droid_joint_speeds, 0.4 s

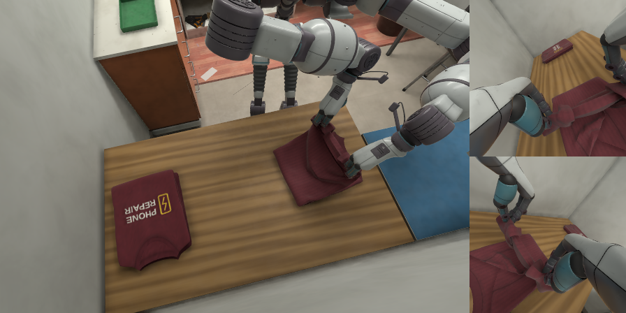R joints 141 3 -109 120 -94 97 -26, 516 127 998, -1 -1 -100, 76 -65 0, 0, tips 18 52 151, 29 68 154, 5 69 154. L joints 105 60 -76 107 96 -60 -18, 706 205 997, 0 0 -100, -48 88 0, 0, tips 18 -52 151, 28 -69 154, 6 -67 154. Torso joints 432. Base. Camera 1017 -164 1801, -40 -6 -92, -3 100 -5

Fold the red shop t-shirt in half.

[-0.35, -0.18, 0.05, -0.14, -0.21, 0.19, 0.09, 1.00, 0.000, 0.000, 0.000, 0.000, 0.000, 0.000, 0.000, 0.000, 0.000, -0.17, 0.16, -0.03, 0.02, 0.01, 0.14, -0.19, 1.00, 0.000, 0.000, 0.000, 0.000, 0.000, 0.000, 0.000, 0.000, 0.000, -0.002, 0.000, 0.000, 0.000]
